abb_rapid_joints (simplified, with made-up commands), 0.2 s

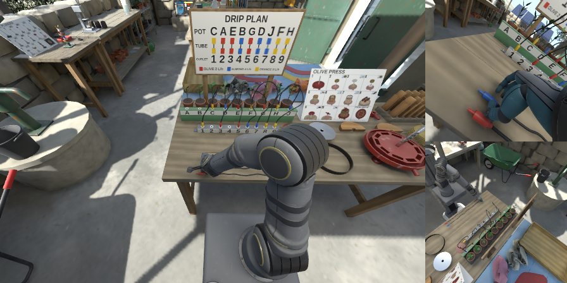R joints -8 18 28 135 63 -21 -32, 397 217 847, 0 21 -98, 100 1 0, 11, tips 15 22 91, 14 57 92, 5 36 62. Torso joints 523. Base. Head 1 50. Camera 16 161 1491, 64 1 -77, 2 -100 0
MoveAbsJ [-8.2,18.3,27.9,135.2,62.7,-21.0,-31.8], v10, fine, tool0;
g_MoveTo 11.5;
Set_thumb [14.6,22.4,90.5];
Set_index [14.3,56.5,91.6];
Set_middle [5.3,36.5,61.8];
Set_torso [523.3];
Set_base [0.0,0.0,0.0];
Set_head [1.1,50.1];

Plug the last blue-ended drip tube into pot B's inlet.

MoveAbsJ [-7.1,21.0,28.8,134.1,60.1,-22.4,-30.4], v60, fine, tool0;
g_MoveTo 11.7;
Set_thumb [14.8,21.6,90.5];
Set_index [14.7,56.6,91.1];
Set_middle [5.3,36.3,61.5];
Set_base [0.0,0.1,0.0];
